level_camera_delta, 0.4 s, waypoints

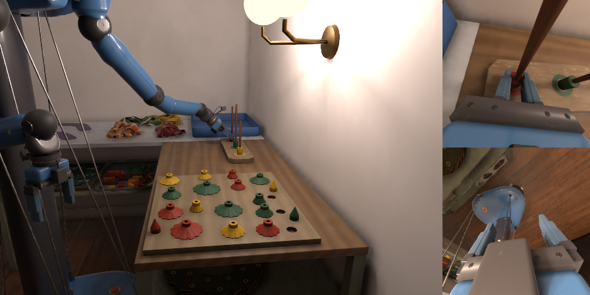R -439 386 721, 0 100 0, -31 0 -95, 94. L 60 421 1602, 77 64 1, 1 0 -100, 24. Base. Camera 1276, 0 29 96, 100 -1 0

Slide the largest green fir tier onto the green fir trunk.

R500500500 L500500500500501500515 B500500500
